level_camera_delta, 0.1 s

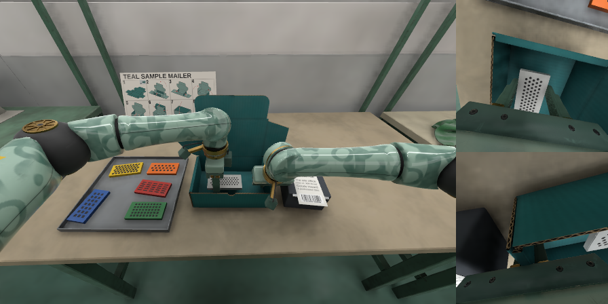R 128 459 361, 0 91 41, -100 0 1, 9. L -35 422 348, -1 100 0, 1 0 100, 54. Base. Head 0 41. Camera 1282, 0 65 76, 100 0 0

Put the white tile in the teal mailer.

R501504500502500500491 L499535500500499500490 E499500
